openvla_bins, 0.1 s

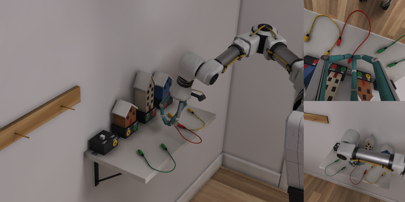R 65 85 1968, -26 74 62, -70 30 -65, 4, tips 0 -17 198, 2 -1 199, -5 2 201. Base. Camera 1095, 3 -87 -49

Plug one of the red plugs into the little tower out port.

128 125 142 128 123 124 10 128 128 128 128 128 128 128 128 128 128 128 128
